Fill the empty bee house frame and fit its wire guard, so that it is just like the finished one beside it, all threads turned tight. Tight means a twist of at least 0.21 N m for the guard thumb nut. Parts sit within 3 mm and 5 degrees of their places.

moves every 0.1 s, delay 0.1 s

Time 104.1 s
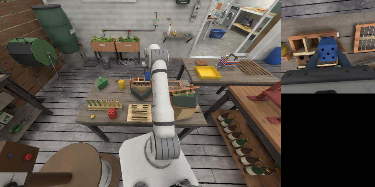C550 R518656446501600499600499498052e521564360 E483550

R500518500
R500525500
R500528500
R500527500
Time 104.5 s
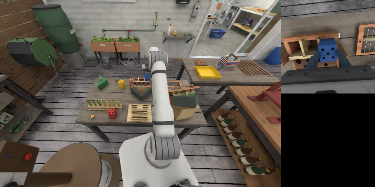C550 R518664447501600499600499498052e521567362 E483550

R500522499
R500515499
hold
R500501500
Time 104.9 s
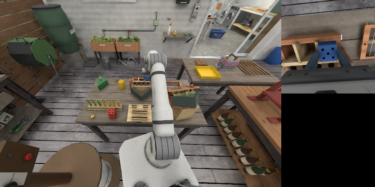C550 R518673446501600499600499498052e521572364 E483550

hold
hold
R500500499500500500510
R500500499500500500508
hold
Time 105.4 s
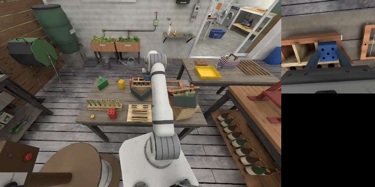C550 R518673446501600499600499498059e521572364 E483550

hold
R500498500
R500491500
R499483500500499500509
R493473499500497500500
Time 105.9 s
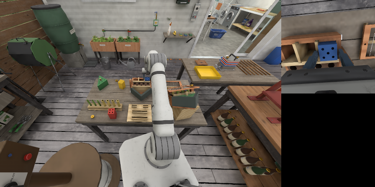C550 R518672446501600499600499498060e521571364 E483550

R485469498500493500500
R474474497500488500500
R465484496500484500500
R459490496500481500500
